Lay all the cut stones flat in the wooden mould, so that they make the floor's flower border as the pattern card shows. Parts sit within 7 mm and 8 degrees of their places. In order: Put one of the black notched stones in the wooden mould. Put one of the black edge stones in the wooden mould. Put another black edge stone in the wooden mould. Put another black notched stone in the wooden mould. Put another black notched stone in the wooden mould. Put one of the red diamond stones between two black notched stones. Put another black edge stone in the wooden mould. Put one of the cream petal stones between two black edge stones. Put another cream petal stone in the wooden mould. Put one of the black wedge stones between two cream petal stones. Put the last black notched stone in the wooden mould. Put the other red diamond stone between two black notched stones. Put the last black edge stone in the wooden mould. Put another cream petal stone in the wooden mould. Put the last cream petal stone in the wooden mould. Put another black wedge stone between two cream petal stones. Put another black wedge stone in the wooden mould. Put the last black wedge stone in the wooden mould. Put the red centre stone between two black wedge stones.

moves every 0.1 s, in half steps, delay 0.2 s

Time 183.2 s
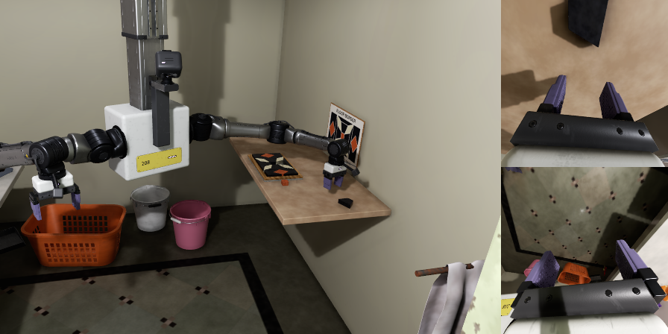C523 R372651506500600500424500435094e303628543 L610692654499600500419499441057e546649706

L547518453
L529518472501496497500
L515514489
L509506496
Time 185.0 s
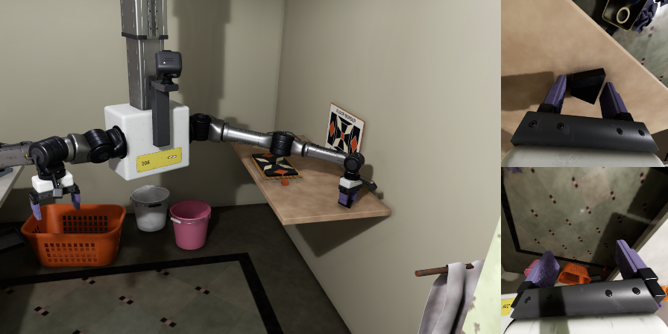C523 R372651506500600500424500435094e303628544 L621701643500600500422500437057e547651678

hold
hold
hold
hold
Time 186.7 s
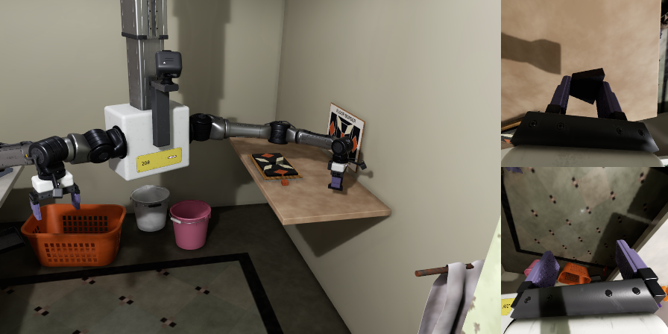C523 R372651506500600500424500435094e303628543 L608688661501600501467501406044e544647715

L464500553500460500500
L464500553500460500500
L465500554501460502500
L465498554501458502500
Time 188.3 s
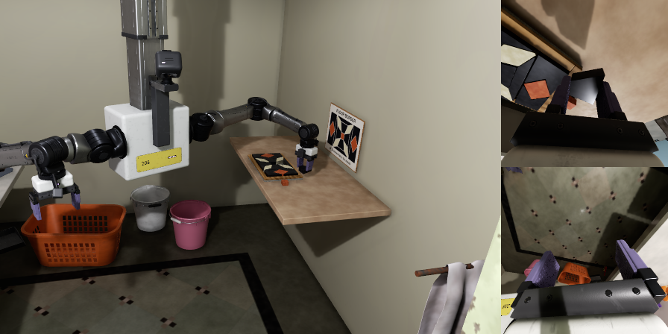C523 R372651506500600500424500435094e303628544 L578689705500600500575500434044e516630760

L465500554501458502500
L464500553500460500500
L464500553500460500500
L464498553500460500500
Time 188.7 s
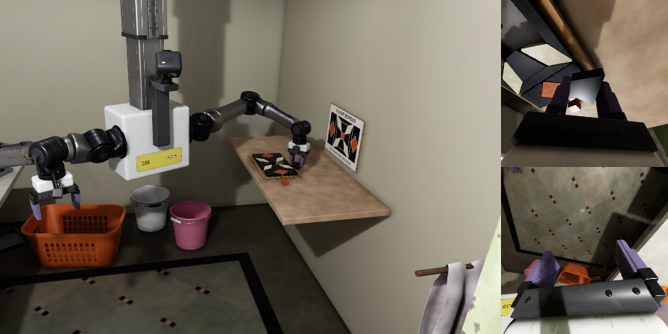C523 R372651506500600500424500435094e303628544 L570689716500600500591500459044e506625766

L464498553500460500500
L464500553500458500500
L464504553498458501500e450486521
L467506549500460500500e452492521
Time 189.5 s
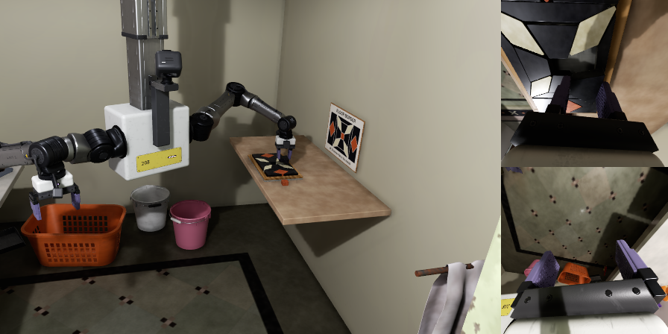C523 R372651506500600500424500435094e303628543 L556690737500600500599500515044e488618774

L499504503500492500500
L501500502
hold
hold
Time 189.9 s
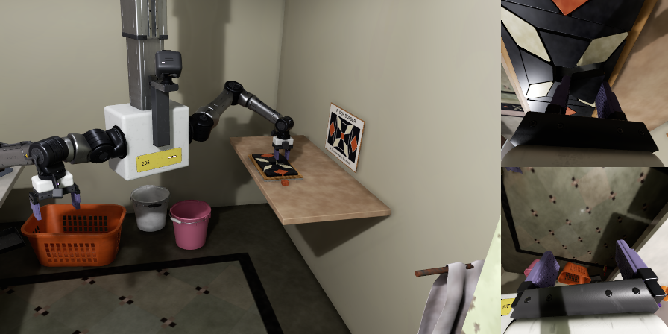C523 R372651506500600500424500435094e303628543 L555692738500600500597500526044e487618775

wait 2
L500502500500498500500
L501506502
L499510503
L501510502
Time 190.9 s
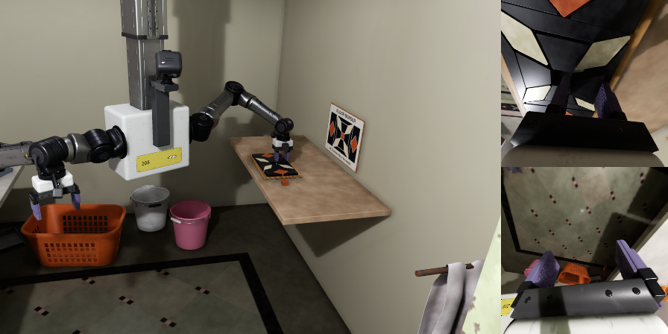C523 R372651506500600500424500435094e303628544 L555695739500600500596500527044e487618774

L500510500
L503506501500502500500
L503504501
L503502501
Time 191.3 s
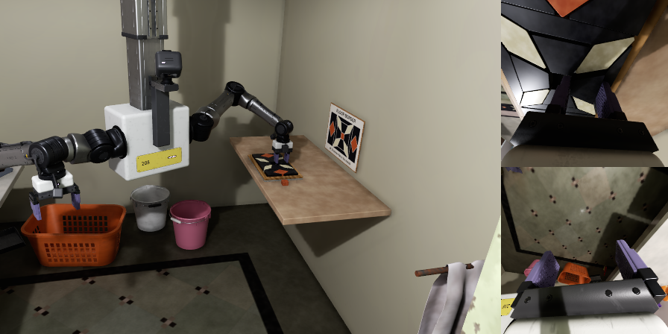C523 R372651506500600500424500435094e303628544 L555697739500600500597500526044e488619774

L500502500500500500510
L500500500500500500506
hold
hold
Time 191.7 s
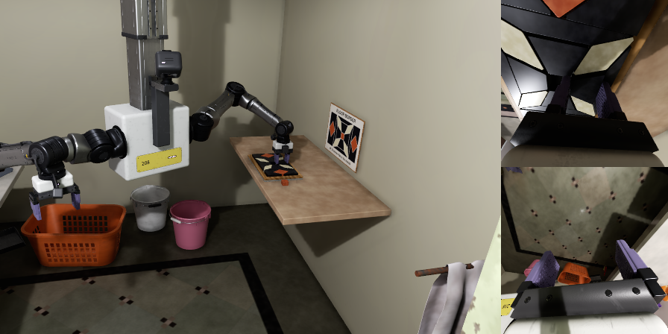C523 R372651506500600500424500435094e303628544 L555697739500600500597500526044e489619774

L500500500
hold
hold
hold
L499482494500512500500
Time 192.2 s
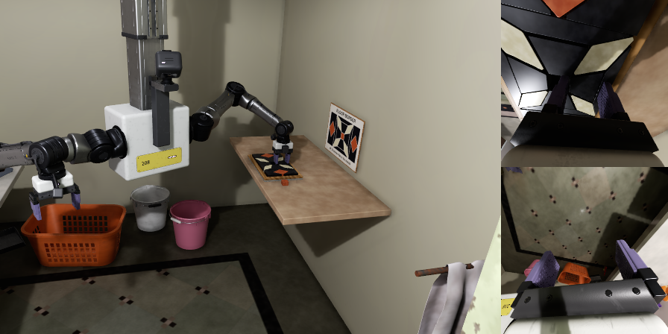C523 R372651506500600500424500435094e303628543 L555697739500600500597500526050e489619774

L500468485502526499491
L501466471502534499500
L502478458500538500500
L501488452498540501500e519510494
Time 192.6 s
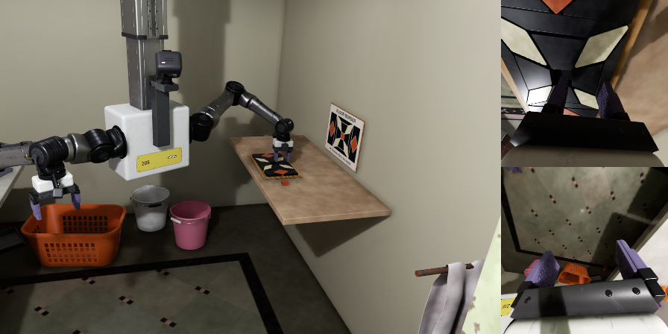C523 R372651506500600500424500435094e303628544 L555692735501600501600499508048e488618774

L501496452500540500500e520516496
L501500452500540500500
L501502452500540500500
L501502452500540500500
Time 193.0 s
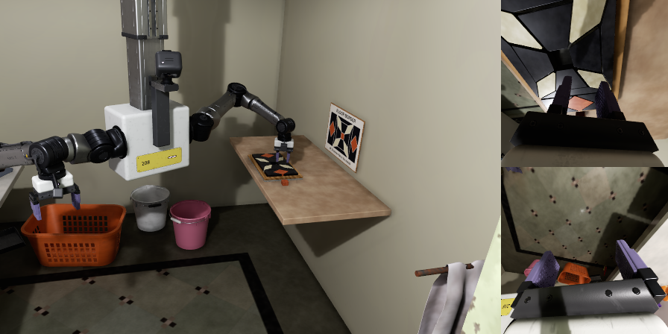C523 R372651506500600500424500435094e303628543 L555691726501600500599500483041e493620773

L500500450500538500500
L499500452500538500500
L499500452500540500500
L501500452500540500500
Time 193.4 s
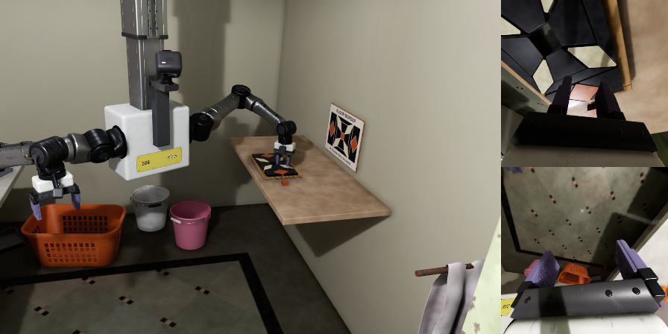C523 R372651506500600500424500435094e303628543 L555691715501600500588500453041e498622770

L501500452500540500500
L501500452500540500500
L501500452500540500500
L501500452500538500500
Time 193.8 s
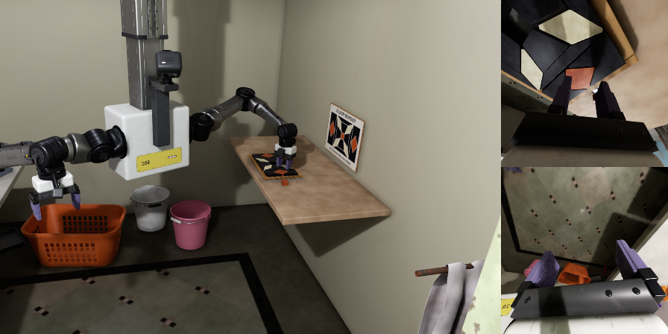C523 R372651506500600500424500435094e303628543 L555691706501600500574500432041e505624767

L501500452500538500500e531524482
L499502452500540500500
L499506452500540500500
L501512456500538500500
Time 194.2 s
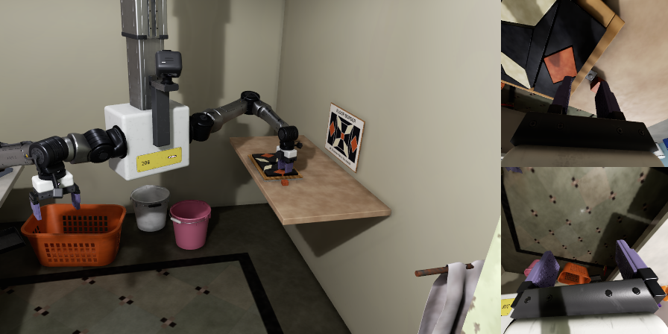C523 R372651506500600500424500435094e303628543 L556691696501600500552500414041e511628763

L500514461500536500500
L501516471500532500500
L499518483500526500500
L499514494500516500500
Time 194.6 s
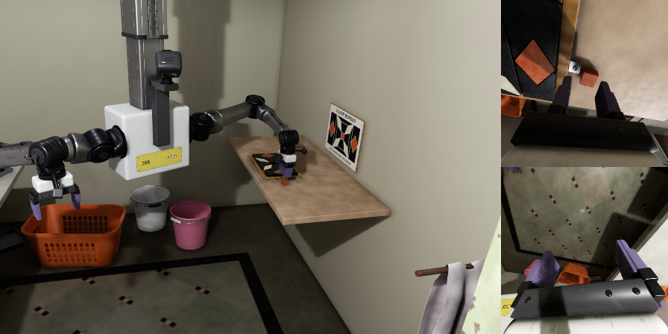C523 R372651506500600500424500435094e303628544 L556694688501600500528500404041e517631758

L501508497500508500500
hold
hold
hold
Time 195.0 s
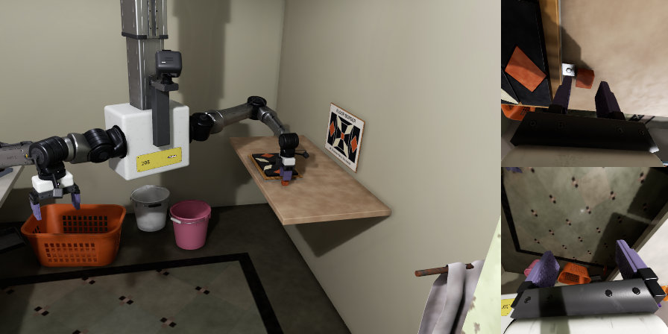C523 R372651506500600500424500435094e303628544 L556696687501600500520500402041e518631758

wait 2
L500508500
L500516500499500503500
L500520500
L500520500
L500514500
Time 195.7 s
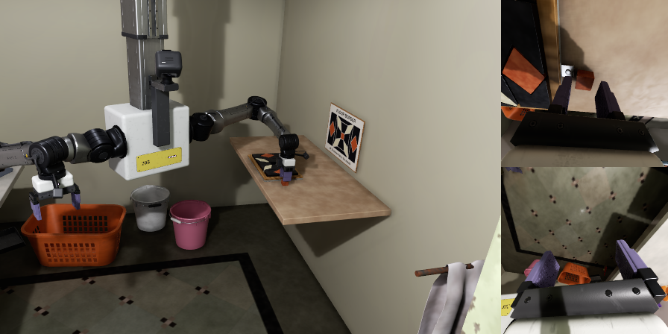C523 R372651506500600500424500435094e303628544 L556698687500600500520500402041e519632757

L500508500500500500478
hold
L500500500
hold
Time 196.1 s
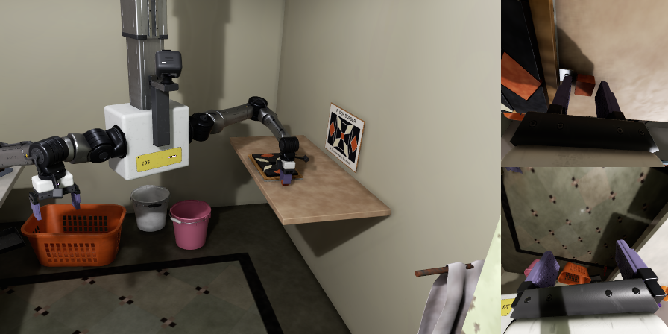C523 R372651506500600500424500435094e303628544 L556701687499600500520500402041e519632757

hold
hold
hold
L500484500
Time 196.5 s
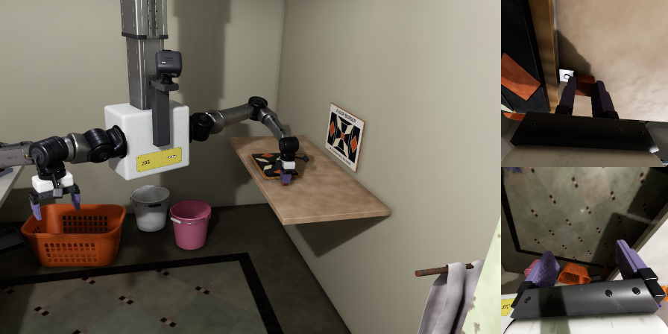C523 R372651506500600500424500435094e303628544 L556701687499600500520500402028e519632757

L499468503
L496454517
L493450535
L486458565500498500500e443474544
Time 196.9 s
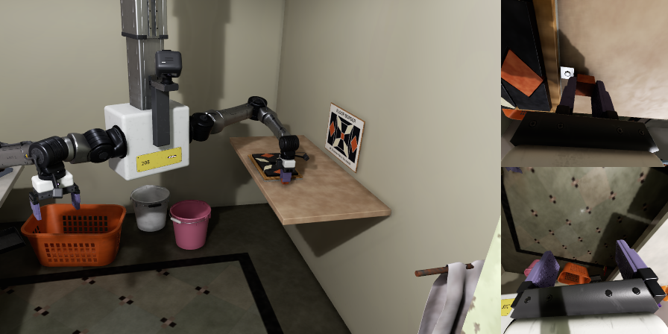C523 R372651506500600500424500435094e303628544 L556696687500600500520500402028e517631758

L480470591e424470552
L476484606500498500500
L478494610500496500500
L479502607
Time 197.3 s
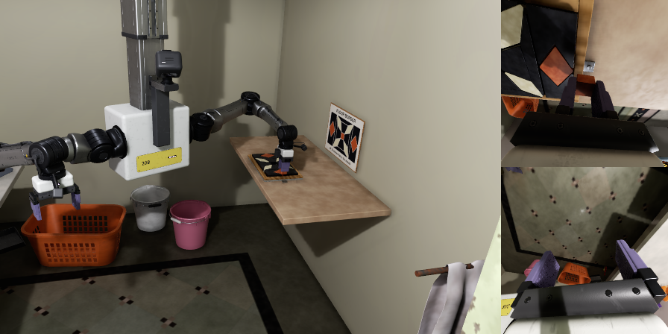C523 R372651506500600500424500435094e303628544 L553688702500600500521500402028e503624768

L480504605
L480506600500498500500e428484524
L481510589e437492521
L487512562502498499500e460498513
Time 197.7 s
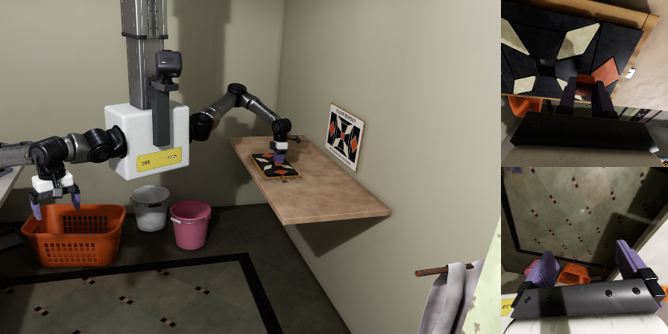C523 R372651506500600500424500435094e303628544 L548689724500600499523499403028e486618775

L492512538
L496508517
L499504507
hold
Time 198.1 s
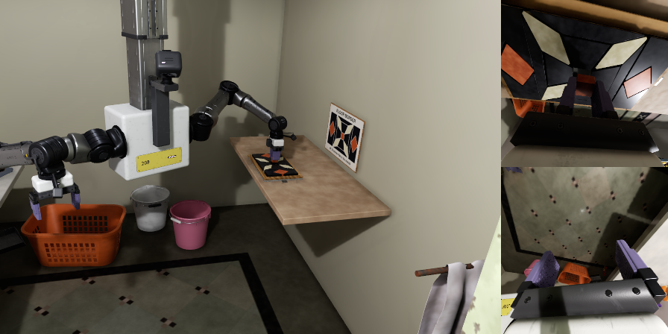C523 R372651506500600500424500435094e303628544 L545691736500600500524500403028e480618777

hold
L500500500
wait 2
L500502500
L502506499499498503500
L502510499
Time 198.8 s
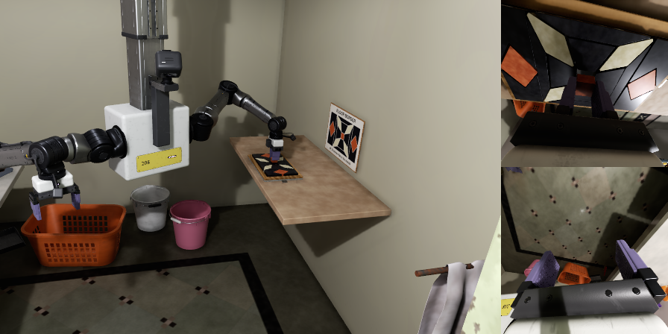C523 R372651506500600500424500435094e303628543 L545692736500600500524500403028e480618777

L500512500
L501512502
L500512500
L500512500
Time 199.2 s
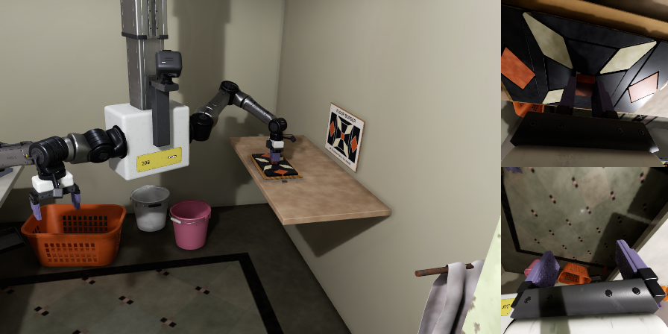C523 R372651506500600500424500435094e303628543 L546694736499600500525500403028e481619777

L500512500
L500512500
L500510500
L500506500500500500510
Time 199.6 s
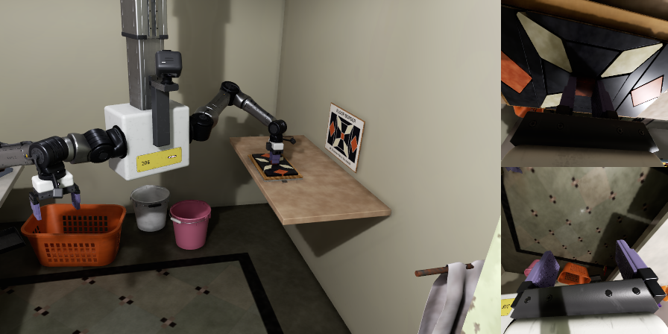C523 R372651506500600500424500435094e303628543 L546697736499600500525500403028e482619777

L501502502500500500506
hold
L500500500
hold
hold
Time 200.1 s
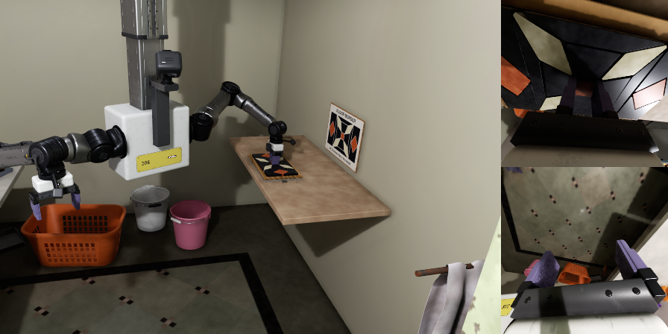C523 R372651506500600500424500435094e303628543 L546697736499600500525500403028e482619776

hold
hold
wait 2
L500486500
L501472502500500500540
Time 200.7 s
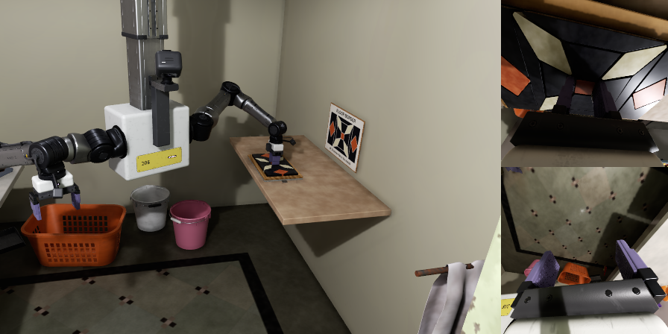C523 R372651506500600500424500435094e303628543 L546697736499600500525500403034e482619776

L507470512500500500540
L516478526500500500540
L529472548500500500540e491504504
L540462568500500500540
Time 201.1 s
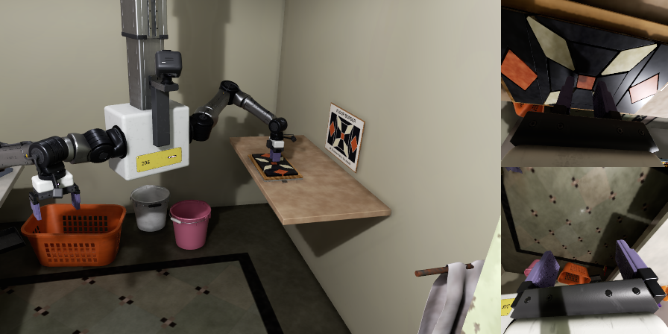C523 R372651506500600500424500435094e303628544 L547692739499600499525500403034e481618777

L547454578499500498540
L548454582501500497540
L547454580502500499534
L547456578
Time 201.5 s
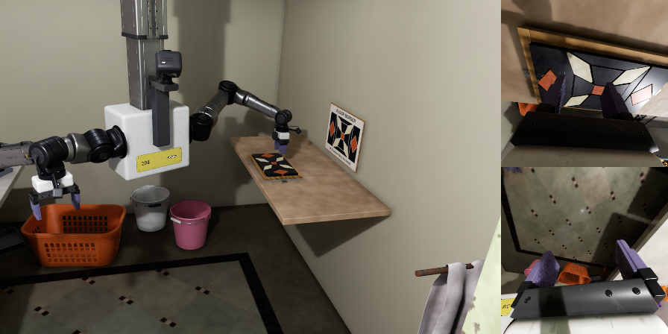C523 R372651506500600500424500435094e303628544 L556684754500600499525499403068e480618777

L544458572
L539464566501500497500
L527474547
L517484530
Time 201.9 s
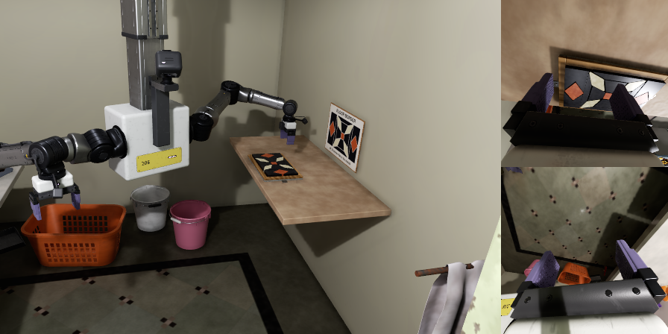C523 R372651506500600500424500435094e303628543 L565675769500600499525500403093e484618776

L508492514
hold
hold
hold
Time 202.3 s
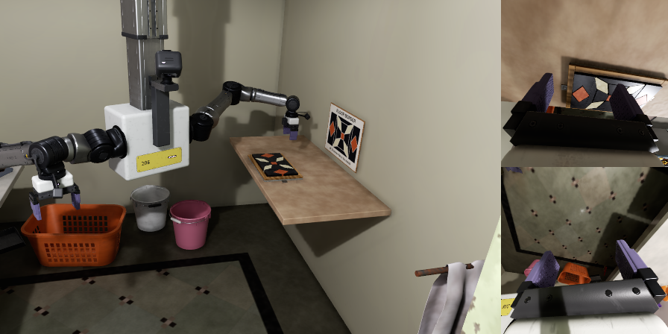C523 R372651506500600500424500435094e303628543 L567673773500600500525500403093e486618775

hold
hold
hold
hold
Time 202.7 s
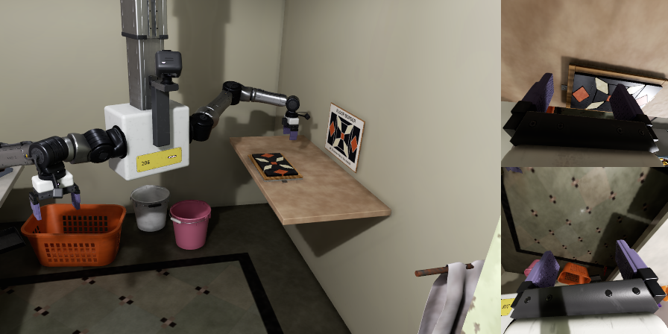C523 R372651506500600500424500435094e303628543 L567673773500600500525500403093e486618775

hold
hold
hold
hold
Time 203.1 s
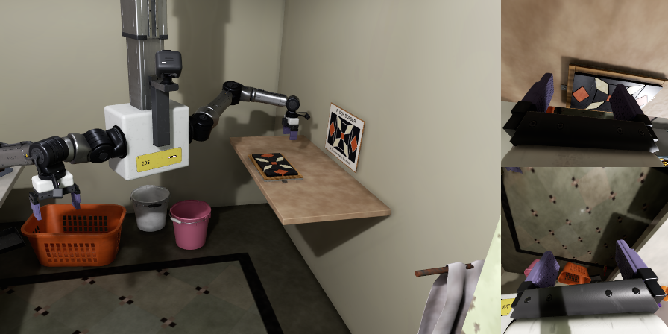C523 R372651506500600500424500435094e303628543 L567673773501600500525500403093e486618775

done
